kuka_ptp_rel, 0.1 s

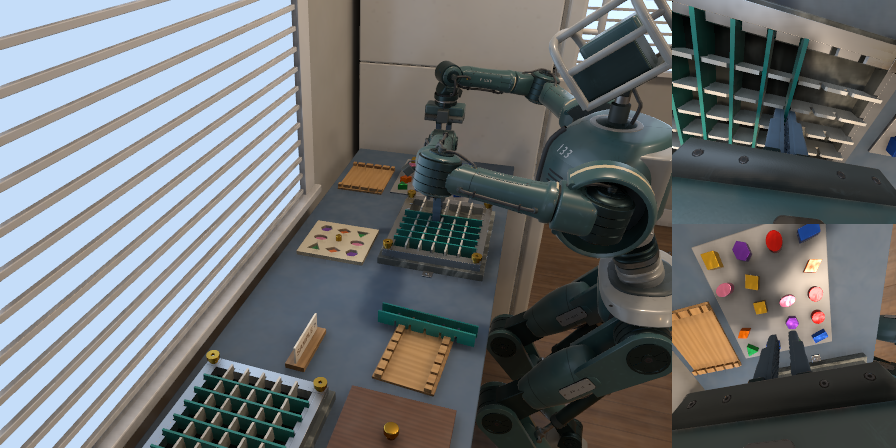R joints 92 70 -80 102 -86 101 -57, 432 -369 140, 0 0 -100, -100 0 0, 14. L joints 97 1 -101 89 98 -79 88, 391 -81 51, -1 0 -100, 0 -100 0, 3. Torso joints 284. Base. Camera 212 1241 799, 28 -81 -51, -95 -32 -1

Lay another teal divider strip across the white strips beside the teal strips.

L: PTP_REL {A1 -0.22, A2 -0.03, A3 -0.18, A4 -0.03, A5 -0.21, A6 0.19, A7 0.02}
L: GRIP(0.1)
